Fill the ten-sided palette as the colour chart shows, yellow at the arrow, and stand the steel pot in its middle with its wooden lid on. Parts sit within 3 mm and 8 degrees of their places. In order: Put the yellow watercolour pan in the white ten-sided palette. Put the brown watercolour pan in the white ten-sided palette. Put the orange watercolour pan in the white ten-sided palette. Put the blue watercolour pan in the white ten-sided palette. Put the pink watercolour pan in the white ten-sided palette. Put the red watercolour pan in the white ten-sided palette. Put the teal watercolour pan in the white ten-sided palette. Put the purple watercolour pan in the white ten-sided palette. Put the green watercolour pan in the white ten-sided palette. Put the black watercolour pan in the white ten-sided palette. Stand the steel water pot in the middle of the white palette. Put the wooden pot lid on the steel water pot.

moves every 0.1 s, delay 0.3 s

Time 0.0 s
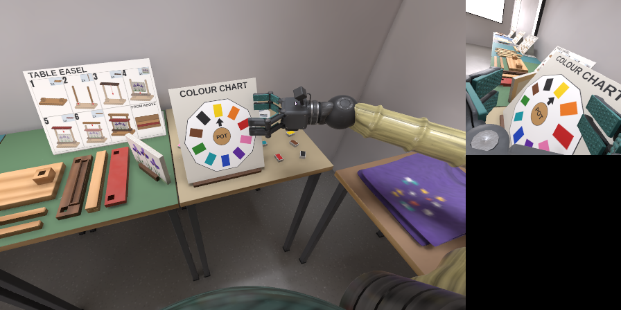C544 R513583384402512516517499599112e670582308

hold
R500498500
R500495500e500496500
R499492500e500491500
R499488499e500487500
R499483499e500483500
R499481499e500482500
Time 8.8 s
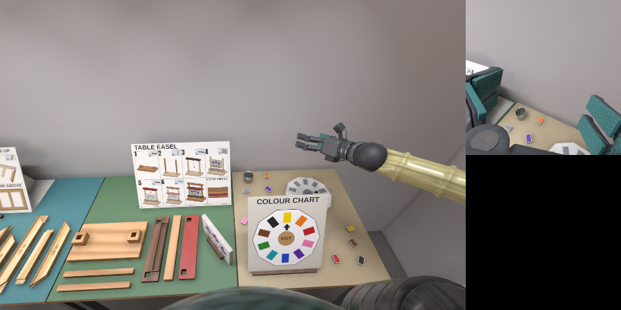C544 R579640411456544578589530534112e678586274

R546549457482501485500e502489479
R541543456483500487500e501489482
R535536459485499490500e501491482
R530529463486498491500e500495486
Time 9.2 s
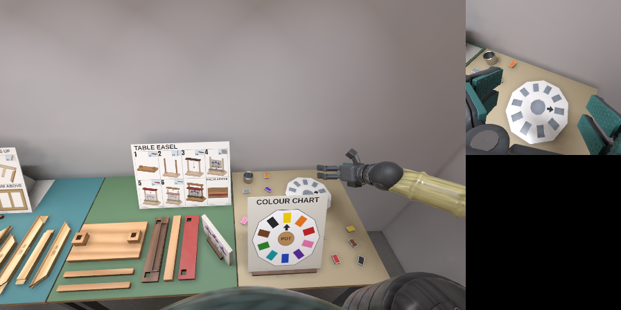C544 R603666396475572565597512523112e679583263

R524523467488497493500e500494488
R518518473491497494500e500495491
R513512480493498496500e500496494
R509508486495498497500e500498496
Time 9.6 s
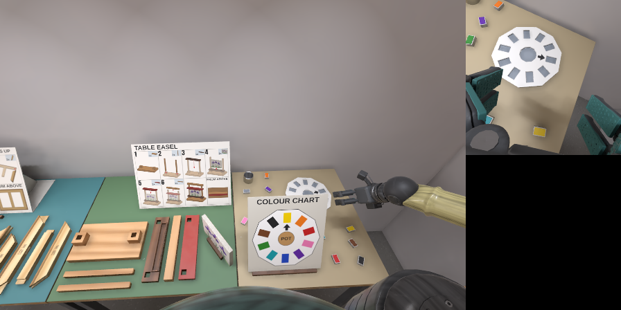C544 R619682378486587546597503524112e679580255

R504503493497499498500
R501501497
hold
hold
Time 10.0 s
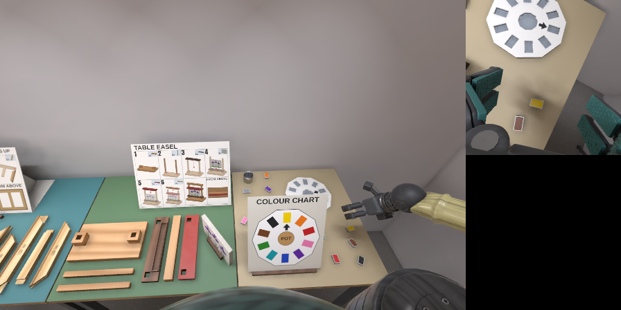C544 R624686371489591540596500527112e679579253

hold
hold
hold
R498499500
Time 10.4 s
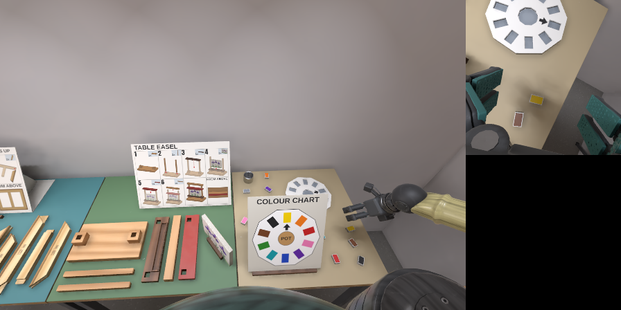C544 R624686371489591539596500527112e679578253

hold
hold
R499503500500500500460
R500519499500499500460
R500536499500499500460
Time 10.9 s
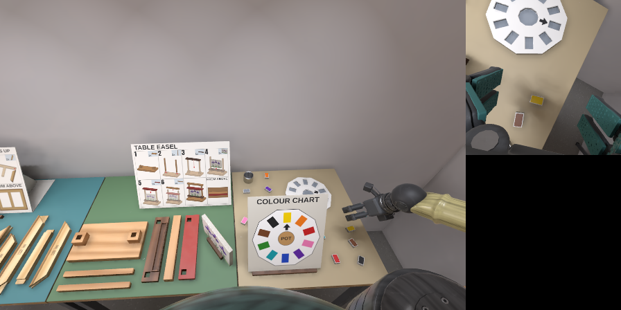C544 R624686371489591539596500527112e680579253

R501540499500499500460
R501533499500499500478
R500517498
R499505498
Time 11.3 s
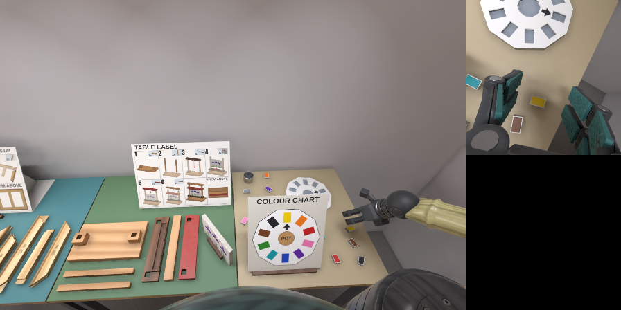C544 R624701371488591539596500528052e679581259

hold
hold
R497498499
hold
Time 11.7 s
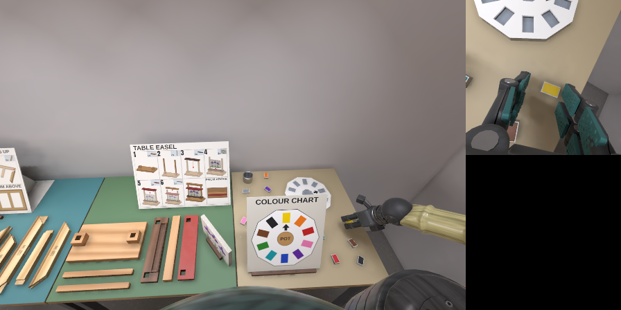C544 R622704370488591539596500528050e677582261

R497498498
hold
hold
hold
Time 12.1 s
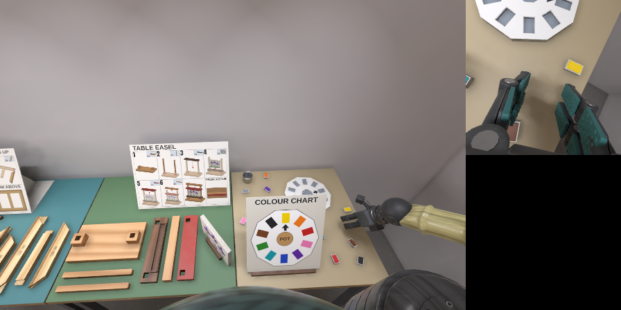C544 R621703370488591539596500528050e677582260

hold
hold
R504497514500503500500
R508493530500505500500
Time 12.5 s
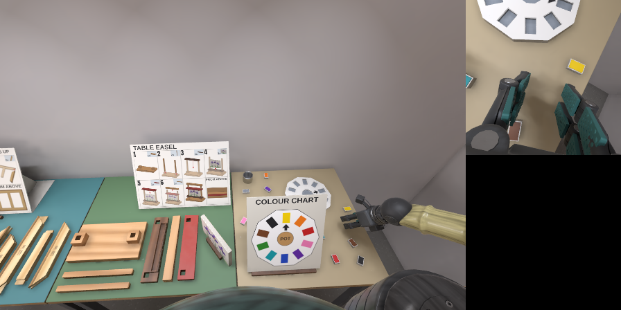C544 R622703370488591539596500528050e678582261

R511496543500506500500
R513501547501506500500
R510504540501505500500
R506504527501505500500
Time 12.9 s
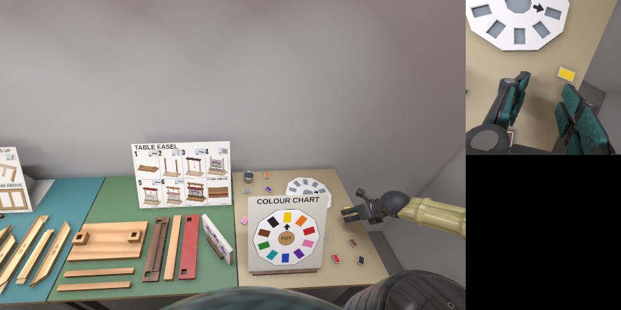C543 R626701382491591540597500522050e679583270

R502502513
hold
hold
hold
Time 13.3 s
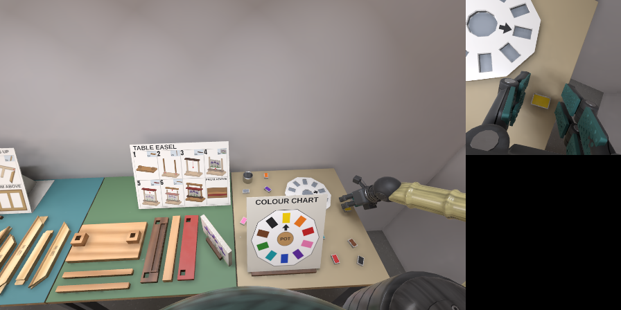C544 R627704393493591541599501516050e674584279

hold
R496498498500500499500
R495504498
R495515498
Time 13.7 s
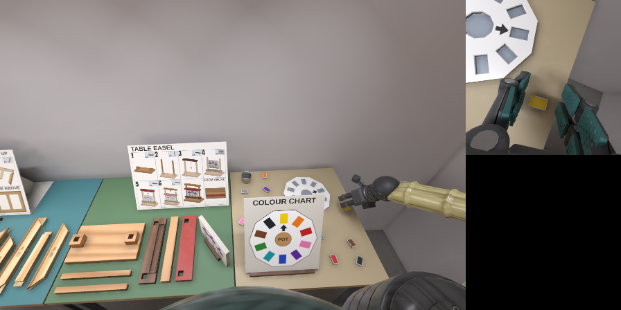C544 R625704392493591541599501516050e672584277

R496518499500501499500
R497513499
R498507498500500500476
R499504498
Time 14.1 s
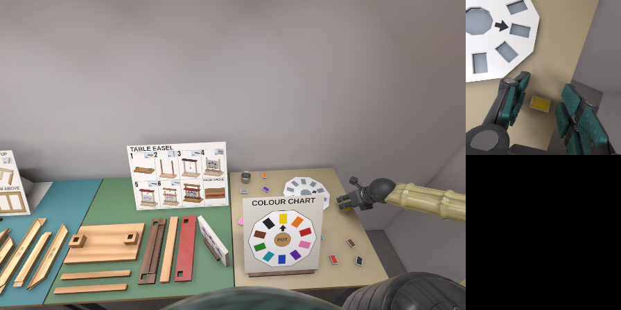C544 R623709392494591541599499515050e671585279

R499503499
hold
hold
hold
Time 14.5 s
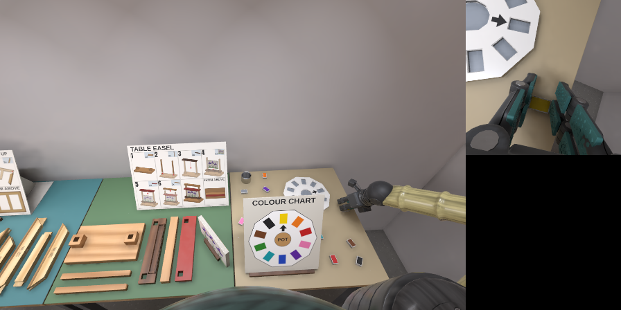C544 R624710392494591541599499515031e671585281

R499503499500500500490
hold
hold
R501502500
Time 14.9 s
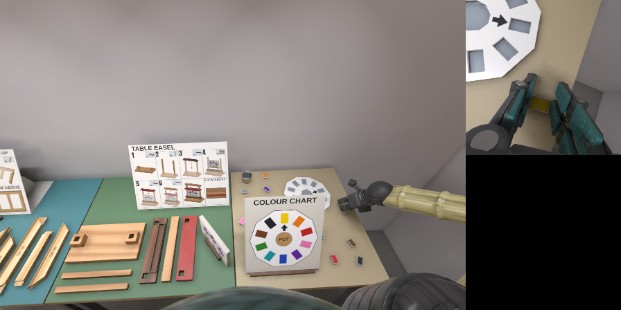C544 R626710393495591542599499515031e673585283

hold
hold
hold
R497493506500499501500
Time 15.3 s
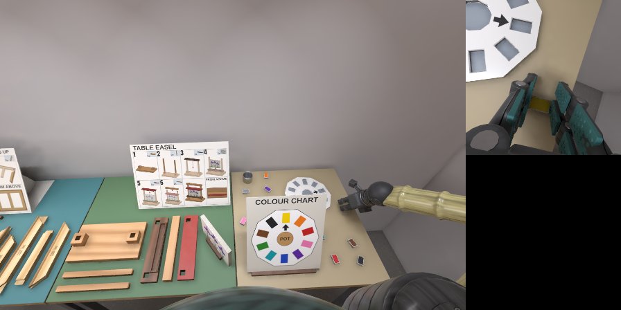C544 R628710394495591541599499515031e675585284

R491485512500498501500
R485483519499497500500
R479486524499496499500
R474488529500496500500
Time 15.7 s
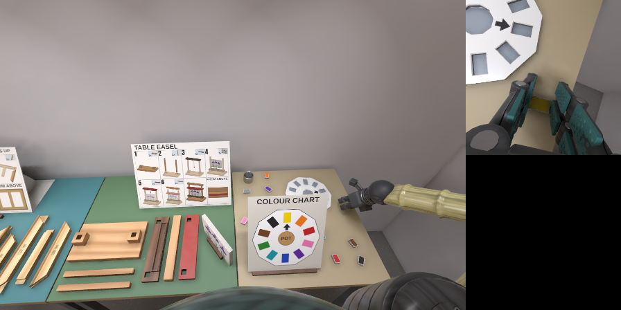C543 R626706397493591541599500517031e676584286

R472492529500496500500
R472496529500496500500
R473500529501496500500
R477502523501496500500
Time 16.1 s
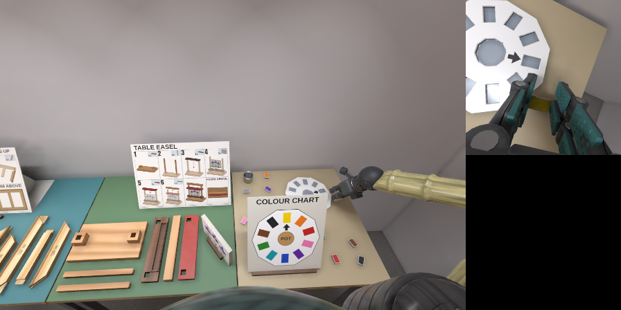C544 R616702408491591540597500522031e672583298

R483503516
R489501507500498500500
hold
hold
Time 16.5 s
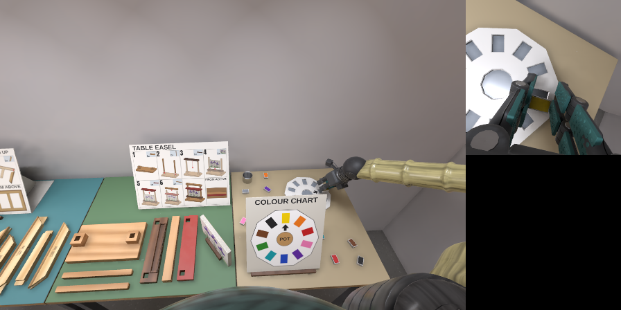C544 R605703418489591540596500527031e664581311

hold
hold
hold
R498500499
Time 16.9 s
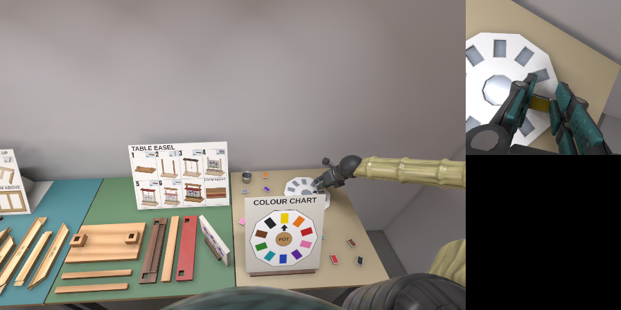C544 R603703418488591540596500528031e663580312

R499501499
hold
hold
hold
R499505499500501500500
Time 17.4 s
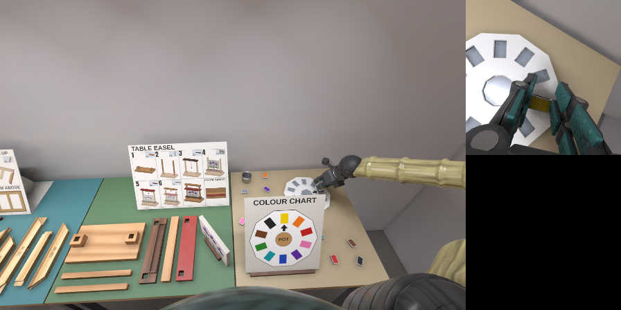C544 R603703418488591540596500528031e663580312

R500509499
R500510499500501499500
R500509499
R500507500
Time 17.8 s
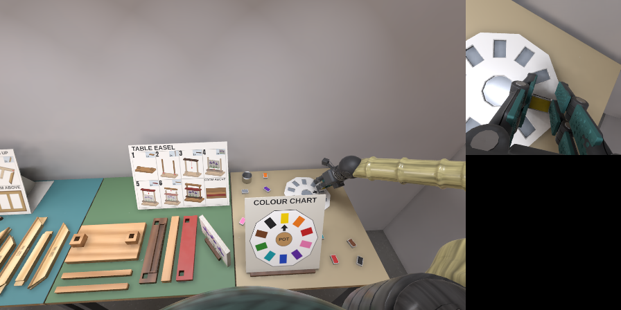C544 R604705418489591540596500527031e663580313

R499505500
R500506500
R500507500500500500510
R500505500500500500507
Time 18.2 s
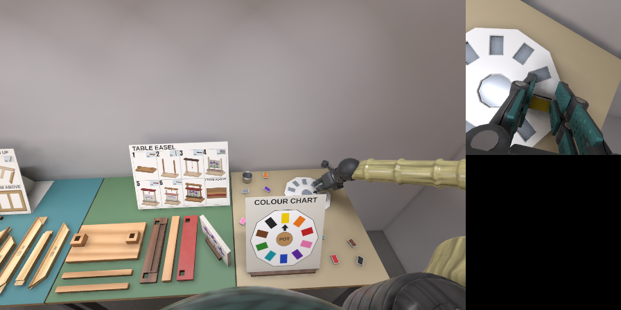C544 R605707419490591540596499527031e663580316

R500501501
hold
hold
hold
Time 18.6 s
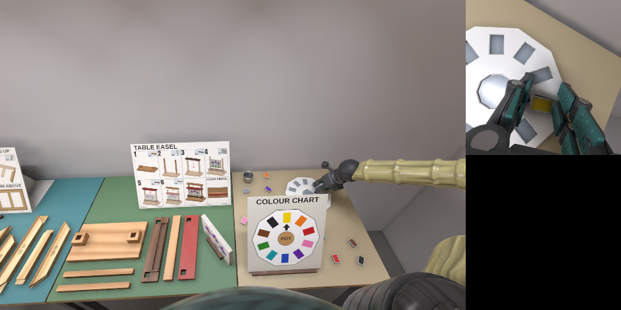C544 R607707419490591540596499527038e666580318

hold
hold
R499498499500500500500
hold
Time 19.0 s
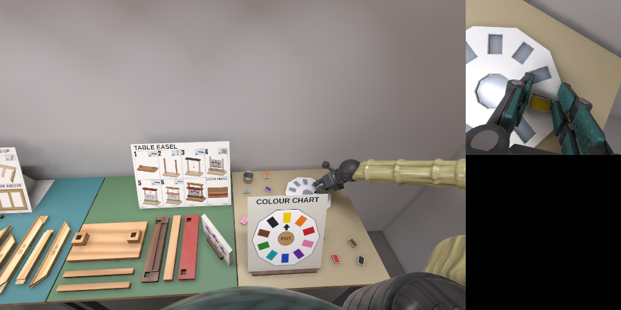C544 R607708419489591540596499527038e664580317

hold
hold
hold
hold
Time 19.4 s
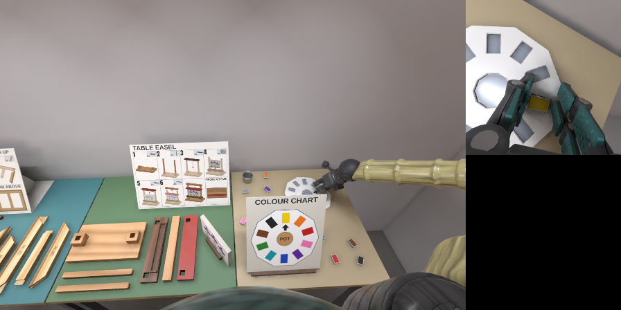C544 R605708418489591540596500527038e662580316

R496498498
hold
hold
hold
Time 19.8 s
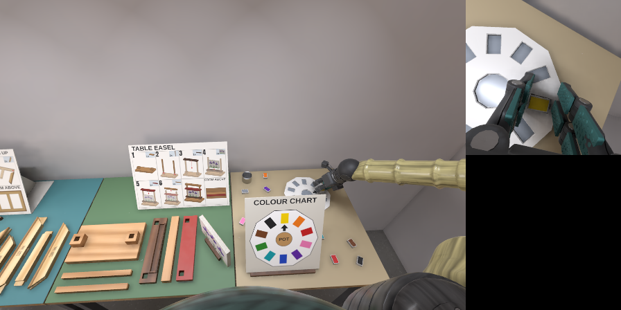C544 R604708418489591540596500527038e661580315

R500499500
R501500500
R501501500
R501501500
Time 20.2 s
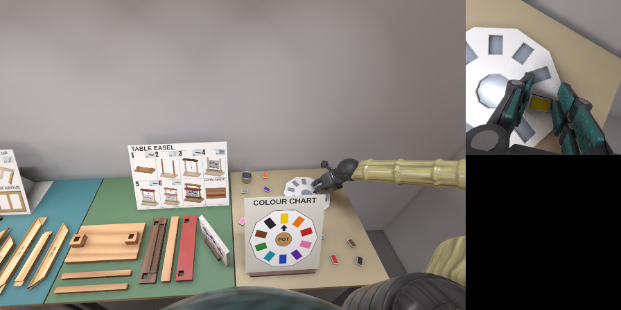C544 R603707418489591540596499527038e661580315

hold
hold
R498501498
hold
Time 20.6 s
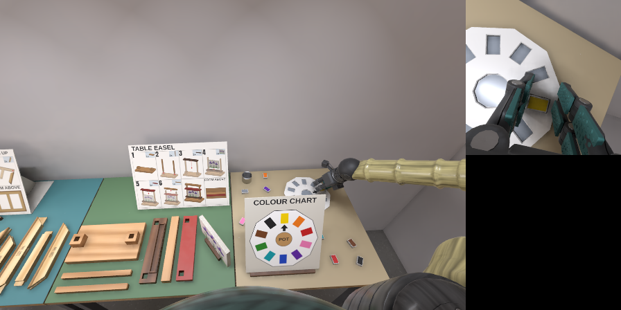C544 R605707418489591540596499527038e662580315

R498501499
hold
hold
hold
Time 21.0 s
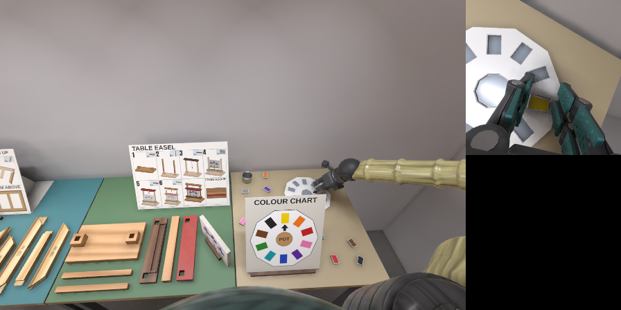C544 R605707418489591540596499527038e662580315

hold
hold
R501502499
R502502500
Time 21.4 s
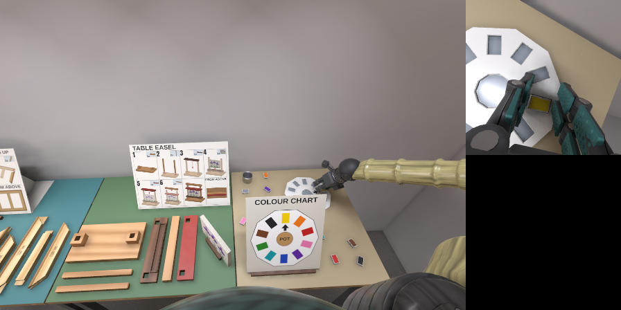C544 R606707419489591540596499527038e663580316

hold
hold
hold
hold
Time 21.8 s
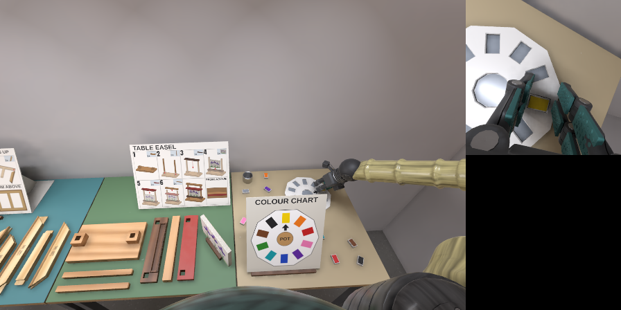C544 R607708419489591540596499527038e663580316

R499488499500500500506
R499476497500499500500
R501478485500498500500
R504487471500498500500
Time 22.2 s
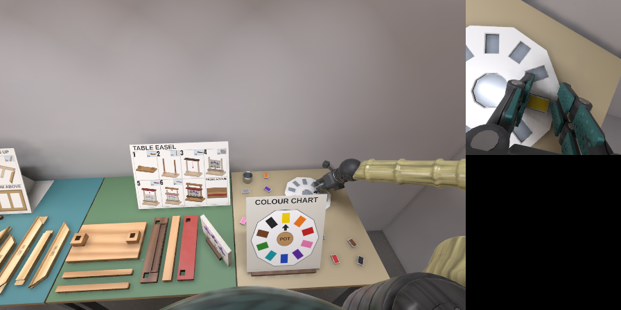C544 R607706419489591540596499527041e664580314

R506493461500498500500e515506459
R506495455500498500500e515504454
R507499451500498500500e513504453
R507501451500497500500
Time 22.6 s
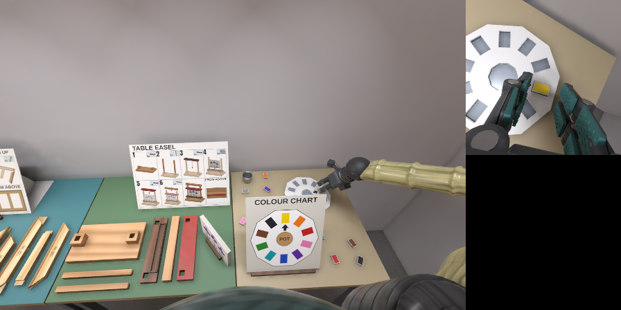C544 R608699406488591540595500530044e669583299

R507502451500497500500
R507501452499498500500
R507502452499498500500
R507503452500497500500
